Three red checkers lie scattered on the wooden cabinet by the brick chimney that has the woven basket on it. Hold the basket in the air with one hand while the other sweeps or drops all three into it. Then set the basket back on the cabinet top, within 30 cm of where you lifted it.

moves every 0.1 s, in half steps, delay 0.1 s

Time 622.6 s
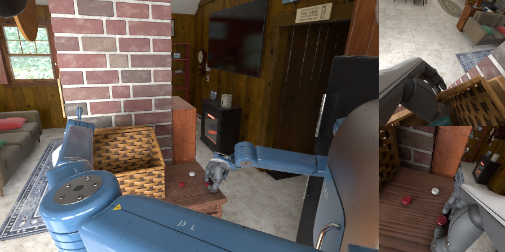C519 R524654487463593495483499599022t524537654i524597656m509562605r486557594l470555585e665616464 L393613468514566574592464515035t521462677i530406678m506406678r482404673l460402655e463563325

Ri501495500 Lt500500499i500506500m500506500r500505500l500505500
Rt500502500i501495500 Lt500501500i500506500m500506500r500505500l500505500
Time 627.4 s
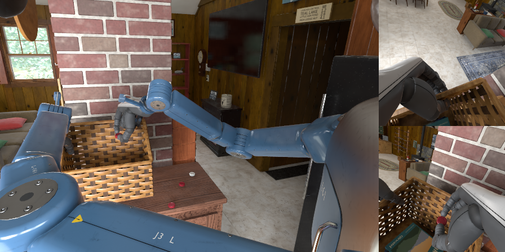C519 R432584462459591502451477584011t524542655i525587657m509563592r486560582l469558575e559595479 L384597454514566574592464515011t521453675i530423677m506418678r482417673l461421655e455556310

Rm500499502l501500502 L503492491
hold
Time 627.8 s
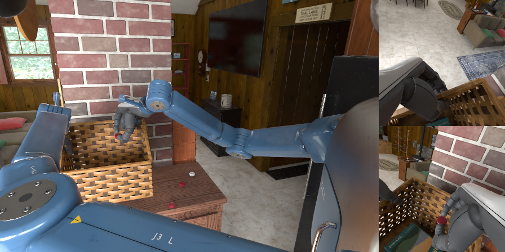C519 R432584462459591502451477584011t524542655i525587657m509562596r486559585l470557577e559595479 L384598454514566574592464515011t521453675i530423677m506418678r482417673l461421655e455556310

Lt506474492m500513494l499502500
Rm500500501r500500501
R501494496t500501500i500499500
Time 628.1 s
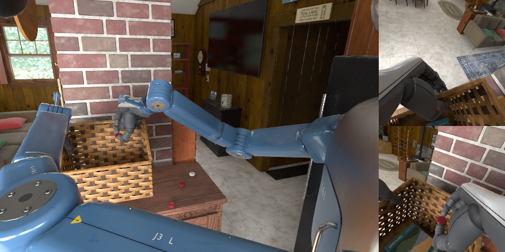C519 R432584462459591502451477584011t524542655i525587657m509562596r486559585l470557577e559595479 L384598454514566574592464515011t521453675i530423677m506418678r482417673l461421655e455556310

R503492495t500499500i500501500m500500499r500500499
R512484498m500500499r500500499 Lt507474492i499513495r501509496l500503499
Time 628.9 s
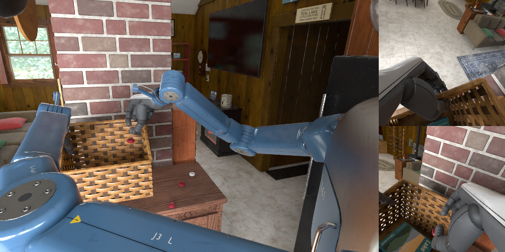C519 R446577466459591502456478587017t524539655i525591657m509562596r486559585l470557578e566593483 L384597454514566574592464515011t521453675i530424677m505418678r482418672l460421655e455556310

R599522533493512497500m500500506l501498504e586504527
R591542535493514497500t500499500m500500504r500500503l500500503
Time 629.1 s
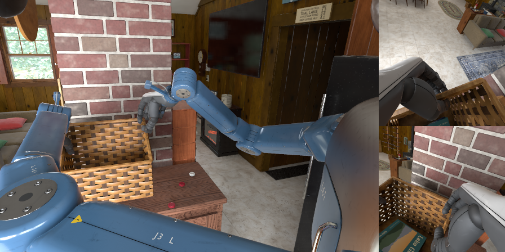C519 R456576469459591502460480589025t523533655i524598656m509562601r486559588l470556580e574593486 L384597454514566574592464515011t521454675i530424677m505418678r482418672l460421655e455556310

R586556536493516497500t500501500r500500503l500500502
R577568533493516495500t500501500l500500502
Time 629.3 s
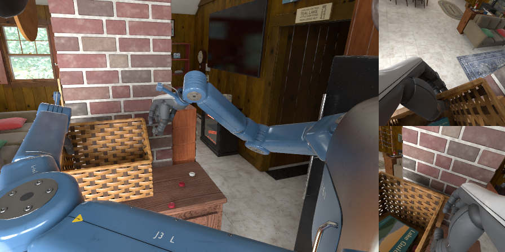C519 R466581473459591502464482592028t523532655i524600656m509562604r486559590l470555582e585594489 L384597454514566574592464515011t521454675i530424677m505418678r482418672l460421655e455556310

R570576528493516495500r500499502
R561584526493516497500m500500501
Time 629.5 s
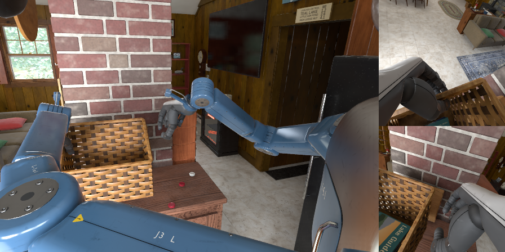C519 R474588477459591502469485594027t523533655i524600656m509562605r486559592l469555584e595596490 L384597454514566574592464515011t521454675i530424677m505418678r482418672l460421655e455556310

R555590525493514497500r500499501e581514498
R549594522493514497500r500499501e570512496
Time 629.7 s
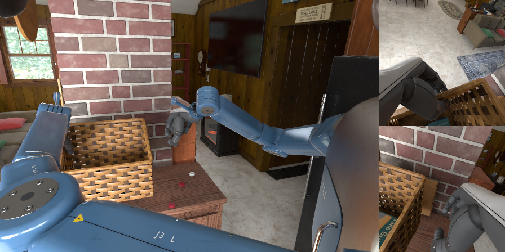C519 R480597480460591501474487596027t523533655i524600656m509562605r486558593l469555584e605598490 L384597454514566574592464515011t521454675i530424677m505418678r482418672l460421655e455556310

R542596519493516497500e560514493
R535600514494516499500
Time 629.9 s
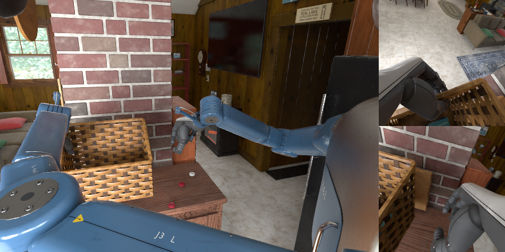C519 R485607483460592501479490597027t523533655i523600656m509562606r486557593l469555584e614599490 L384597454514566574592464515011t521454675i530424677m505418678r482418672l460421655e455556310

R529600513496514499500
R524602508496512499500
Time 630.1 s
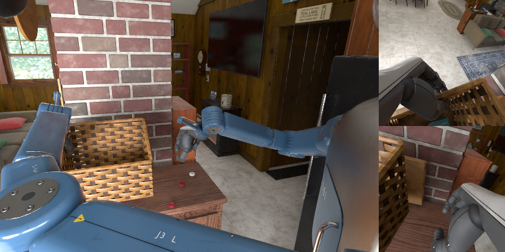C519 R489618485460592501485493599027t523533655i524600656m509562606r486557594l469555584e620601489 L384597454514566574592464515011t521454675i530424677m505418678r482418672l460421655e455556311

R518600507496512499500
R513592504496510499500e511532480
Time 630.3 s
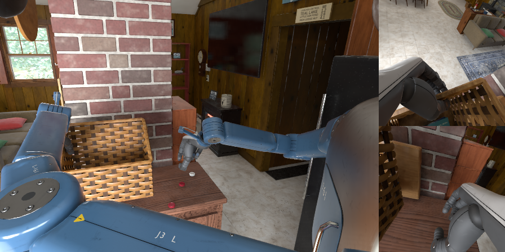C519 R491629487461592500489495599027t523533655i524600656m509562606r486557594l469555584e625603487 L384597454514566574592464515011t521454675i530424677m505418678r482418672l460421655e455556311

R510580500498506498500e505524485
R508560499
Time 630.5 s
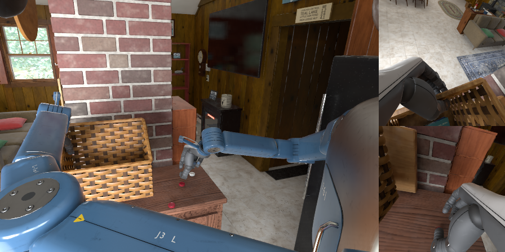C519 R493639487461592500493497600027t523533655i524600656m509562606r486557594l469555584e627607485 L384597454514566574592464515011t521454675i530424677m505418678r482418672l460421655e455556311

R504542497502502500500
R504522497
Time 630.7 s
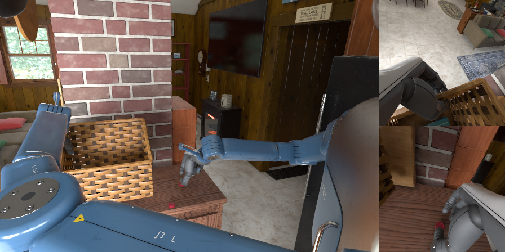C519 R493647488461592500494497600027t523533655i524600656m509562606r486557594l469555584e629608484 L384598454514566574592464515011t521454675i530424677m505418678r482418672l460421655e455556311

hold
hold
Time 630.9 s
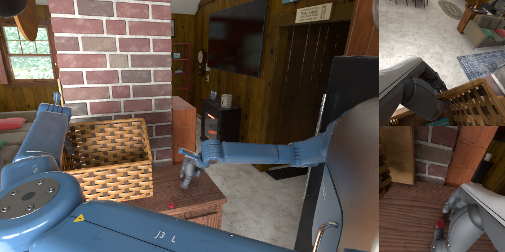C519 R493650488462592501494497600027t523533655i524600656m509562606r486557594l469555584e629610483 L384597454514566574592464515011t521454675i530424677m505418678r482418672l460421655e455556311

R501496496
hold
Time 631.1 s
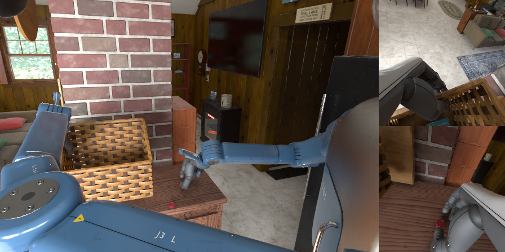C519 R493650488461592501494497600027t523533655i524600656m509562606r486557594l469555584e629610483 L384597454514566574592464515011t521454675i530424677m505418678r482418672l460421655e455556311

Lm501514493
R501500496
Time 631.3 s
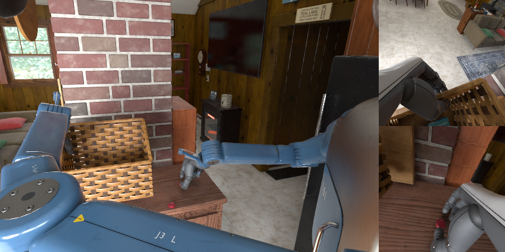C519 R493650488462592501494497600027t523533655i523600656m509562606r486557594l469555584e629610483 L384597454514566574592464515011t521454675i530424677m505418678r482418672l460421655e455556311

R501510496
R502518498
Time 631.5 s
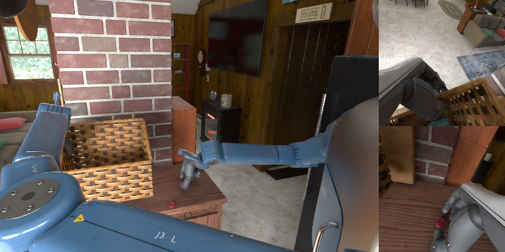C519 R493651488462592501494497600027t523533655i524600656m509562606r486557594l469555584e629610483 L384597454514566574592464515011t521454675i530424677m505418678r482418672l460421655e455556311

R502518498
R504514497
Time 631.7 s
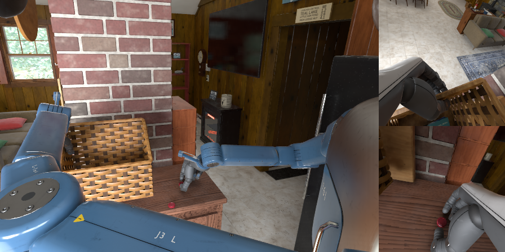C519 R493653488462592501494497600027t523533655i524600656m509562606r486557594l469555584e629611482 L384597454514566574592464515011t521454675i530424677m505418678r482418672l460421655e455556311

hold
R504502497500500500500
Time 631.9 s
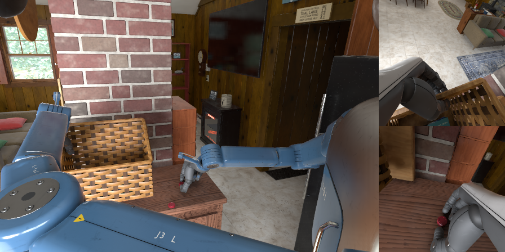C519 R493654488461592501494497600026t524533654i524600656m509562606r486557594l469555584e629611482 L384597454514566574592464515011t521454675i530424677m505418678r482418672l460421655e455556311

R502502498
hold
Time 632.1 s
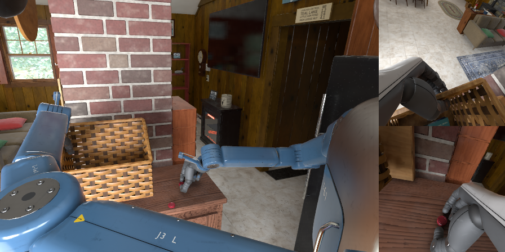C519 R493654487461592500494497600026t524534654i523600656m509562606r486557594l469555584e629611482 L384597454514566574592464515011t521454675i530424677m505418678r482418672l460421655e455556311

R502498498500500500500t499503501i500498500
R502496498498500500500t500506501i501495500
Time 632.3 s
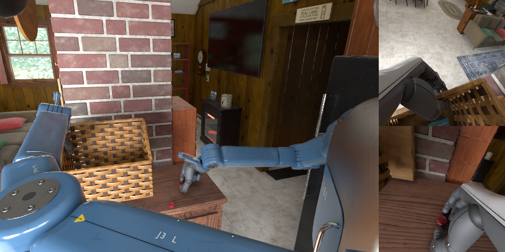C519 R493654487462592500494498600026t524534654i524600656m509562606r486557594l469555584e629611482 L384597454514566574592464515011t521454675i530424677m505418678r482418672l460421655e455556311

hold
R502498498500500500500t500504500i500495500 Lt507475493r501509496l500503499
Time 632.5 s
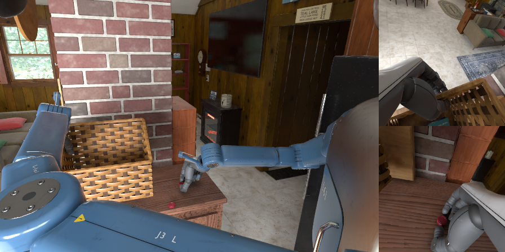C519 R493654487462592499494499600020t524538655i524597656m509562606r486557594l469555584e630611482 L384598454514566574592464515011t521454675i530424677m505418678r482418672l460421655e455556311

Ri500495500
Ri501495500
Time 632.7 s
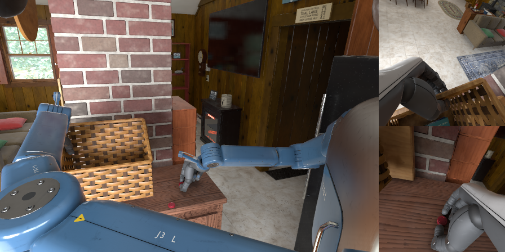C519 R493654488462592499494499600017t525539655i524594656m509562606r486557594l469555584e630611482 L384597454514566574592464515011t521454675i530424677m505419678r482418672l460421655e455556311

Rt500502500i501495500
Rt500503500i501495500
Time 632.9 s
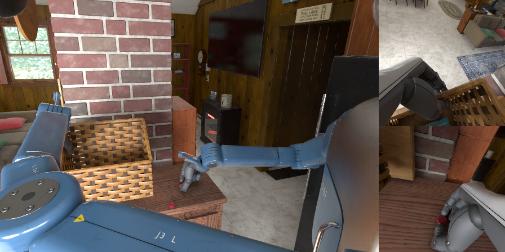C519 R493654487462592499494499600015t525540655i525591656m509561606r486557594l469555584e629611482 L384597454514566574592464515011t521454676i530423677m505418678r482418672l460421655e455556311

Rt500503500i500495500
Rt499500500i500499500
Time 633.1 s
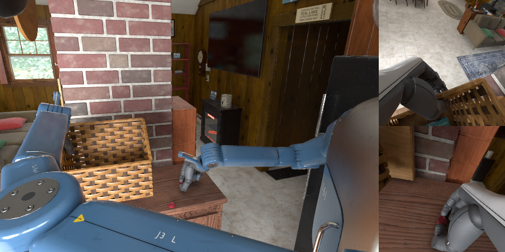C519 R493654487462592499494499600012t525542655i525588657m509561606r486557594l469555584e629611482 L384597454514566574592464515011t521454676i530423677m505418678r482418672l460421655e455556311

R502494498t500501499i500499499m500500499r500500499l501501499
R502482498t500502499i500497498m500500495r500500496l501501496
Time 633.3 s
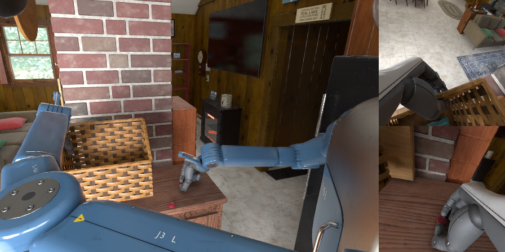C519 R493654488462592499494499600012t524542655i525588657m509561606r486557594l469555584e629611482 L384597454514566574592464515011t521454676i530423677m505418678r482418672l460421655e455556311

R502466498
R501450496t500503499m500500495r500500496l501501496
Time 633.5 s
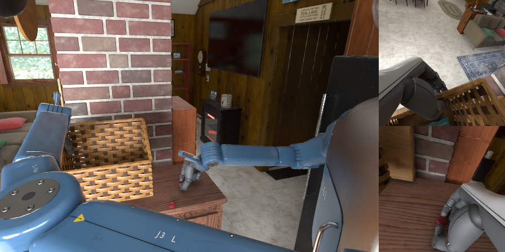C519 R493653488462592499494499600011t524542654i525587656m509562602r486557591l470556582e629611482 L384597454514566574592464515011t521454676i530423677m505418678r482418672l460421655e455556311

R501438494502498500500i500498500m500500495r500500496l500501497
R499422494502494500500r499501496l500501497e480478516
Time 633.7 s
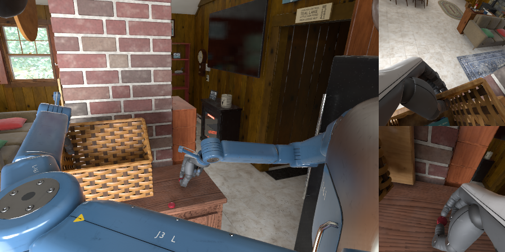C519 R493647488461592499494499600011t524542654i525587656m509562599r486557589l470557580e629610483 L384597454514566574592464515011t521454676i530423677m505418678r482418672l460421655e455556311

R497410492504492499500m500501498e477472520
R492398491504492501500t500502500r500501499e471472519
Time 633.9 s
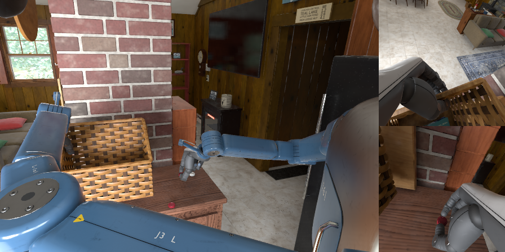C519 R493639487462592499492498600011t524542654i525587657m509562597r486558586l470557578e628607484 L384597454514566574592464515011t521454676i530423677m505418678r482418672l460421655e455556311

R490390488504490501500e465474518
R485386484506488501500t501503500i501496499r500501500e456476516
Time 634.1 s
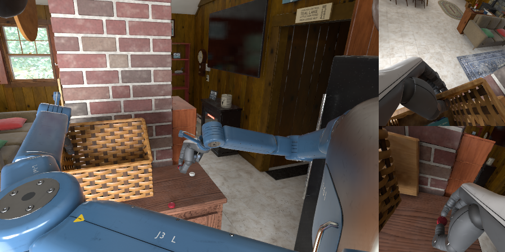C519 R492628487461592500489496599011t524542654i525587657m509562596r486558586l470557577e625604487 L384597454514566574592464515011t521454676i530423677m505418678r482418672l460421655e455556311

R481388483506486501500e446480514
R474390480506486501500t501504499m500500499r499501499e437484511
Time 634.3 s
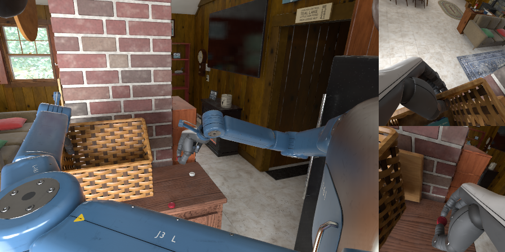C519 R490617485461592500485493599011t524542655i525587657m509562596r486558586l470557577e622601489 L384597454514566574592464515011t521454676i530423677m505418678r482418672l460421655e455556311

R470392477506486501500t500505498i500495498m500500498r499501498l500500499e428486509
R463394472506486501500m500500497r500501497l500501498e416486505
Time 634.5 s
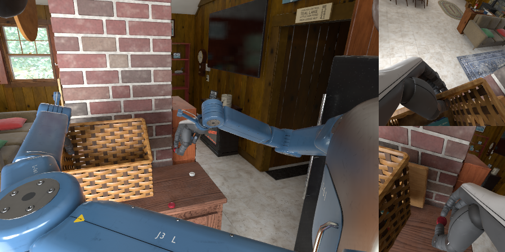C519 R487605484461592501480491597011t525542655i525587657m509563596r486559585l470557577e616599490 L384597454514566574592464515011t521454676i530423677m505418678r482418672l460421655e455556311

R458400469506486501500i501495498r500501497e409486502
R449406464506486501500m500501498l501501498e402486497 Lt506475492i499512495m501515492
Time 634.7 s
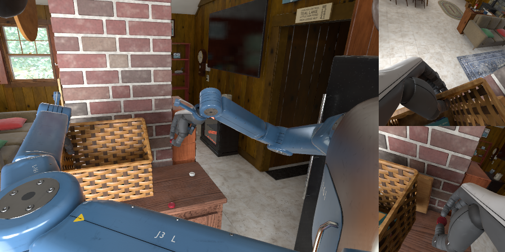C519 R482595481461592501475488596011t524543655i525586657m509563594r486559583l469558576e608597491 L384597454514566574592464515011t521454676i530423677m505418678r482418672l460421655e455556311

R440412462506486501500e395484492
R430424458507486503500e392486485
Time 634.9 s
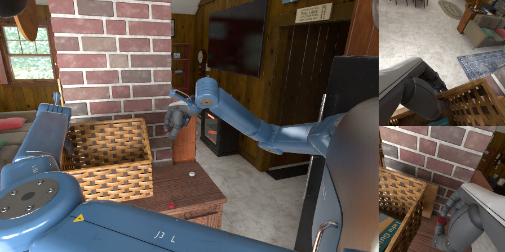C519 R476585478461592501470486594011t524543655i525586657m509563593r486560582l469559575e598595491 L384597454514566574592464515011t521453676i530423677m505418678r482418672l460421655e455556311

R419438455507488503500e395486482
R410456453507488503500
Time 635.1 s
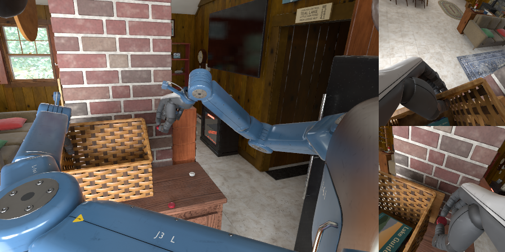C519 R468578473461592501465484592011t524543655i525586657m509564592r486560582l469559574e586593490 L384598454514566574592464515011t521453676i530423677m505418678r482418672l460421655e455556311

R406474452507488503500
R403498454507488503500
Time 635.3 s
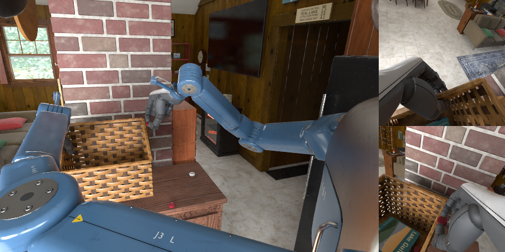C519 R458574469461592502461482590011t524543655i525586657m509564592r486560582l469559574e575591488 L384597454514566574592464515011t521453676i530423677m505418678r482418672l460421655e455556310

R404518460507488503500
R411536467505490505500
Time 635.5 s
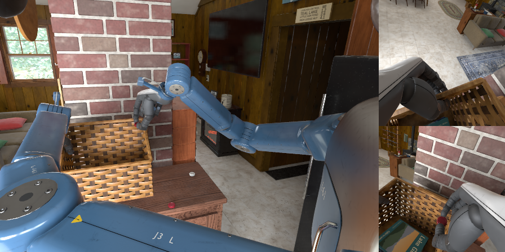C519 R448574465462592502457480588011t524543655i525586657m509564592r486560582l469559574e566590484 L384597454514566574592464515011t521453676i530423677m505418678r482418672l460421655e455556310

R424542475503492506500
R446540483
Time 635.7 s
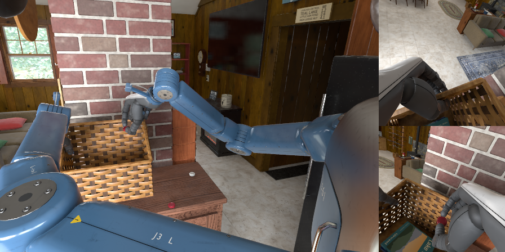C519 R438578462461592502454479586011t524543655i525586657m509564592r486560582l469559574e560592480 L384598454514566574592464515011t521453676i530423677m505418678r482418672l460421655e455556310

R468528491
R489516494501500504500e497508494
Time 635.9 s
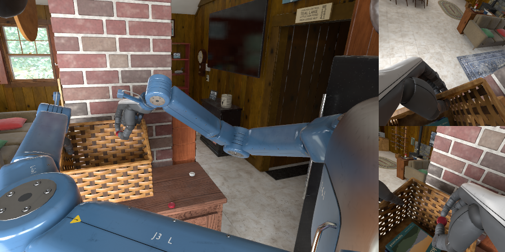C519 R433582460461592502453478586011t524543655i525586657m509564592r486560582l469559574e557594478 L384598454514566574592464515011t521453676i530423677m505418678r482418672l460421655e455556310

R499504496
hold
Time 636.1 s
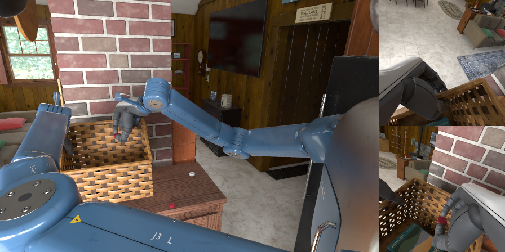C519 R431584460460592502453478585011t524543655i525586657m509564592r486560582l469559574e556594477 L384598454514566574592464515011t521453676i530423677m505418678r482418672l460421655e455556310

hold
R503496495t500503499i500497499m500500499
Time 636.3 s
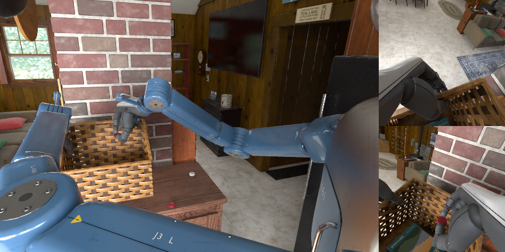C519 R432583460460591502453477585011t524543655i525586657m509564592r486560582l469559574e557594478 L384597454514566574592464515011t521453676i530423677m505418678r482418672l460421655e455556310

R504492497t500501500i500499500m500500499
R514482500t500499500i500501500m500500501
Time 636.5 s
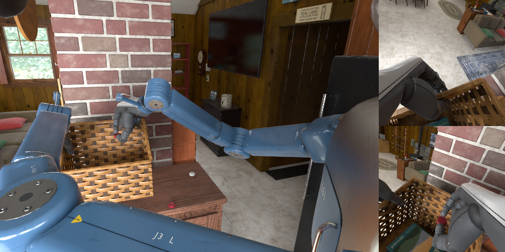C519 R432583460459591502453477585011t524542655i525586657m509564592r486560582l469559574e557594478 L384597454514566574592464515011t521453676i530423677m505418678r482418672l460421655e455556310

R531472501m500500501
R553458503498502500500t500499500i500501500
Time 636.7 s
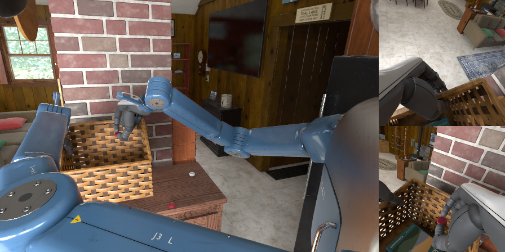C519 R433582461459591502453477585013t524542655i525588657m509564592r486560582l469559574e557594478 L383598454514566574592464515011t521453676i530423677m505418678r482418672l460421655e455556310

R572452504498504498500t500499500i500501500
R589456507496504499500t500496500i500504500
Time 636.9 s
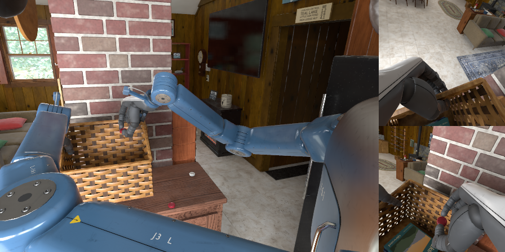C519 R439577462459591502454478586014t524541655i525588657m509564593r486560582l469559574e559593480 L384598454514566574592464515011t521453676i530423677m505418678r482418672l460421655e455556310

R598470505493504497500t499493499i499508499m500499505r500499503l500498503e547490526
R602496502493506497500t499491501i499511499m500499508l501497504e561500526
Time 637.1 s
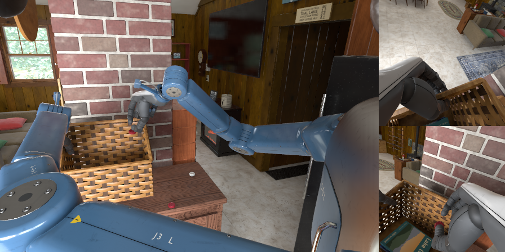C519 R449573463459591501456479587017t524539655i525591657m509563593r486560582l469559574e563592482 L384597454514566574592464515011t521453676i530423677m505418678r482418672l460421655e455556310

R599526497493506495500t499494500m500500508r500496505l500499503
R586556491493506495500t500498500i499504500m500499507r500497505l500500502
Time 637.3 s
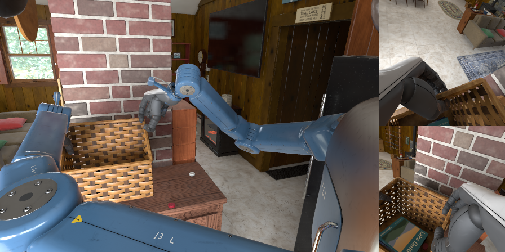C519 R459574463459591500458481589026t523533655i524598656m509562599r486558585l470556578e570592486 L384597454514566574592464515011t521453676i530423677m505418678r482418672l460421655e455556310

R571576485493506495500t500501499r500498504l500500502 Lm501516491r501510495
R554590482493506495500r500500503l500500502
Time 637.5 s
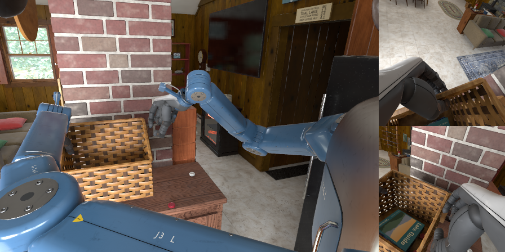C519 R468580462459591499460483590028t523532655i524600656m509562603r486555589l469557579e579595487 L384597454514566574592464515011t521453676i530423677m505418678r482418672l460421655e455556310

R546596482493506495500m500500501r500500503l501500502e560536495
R537600481493506495500r500501502l501500502
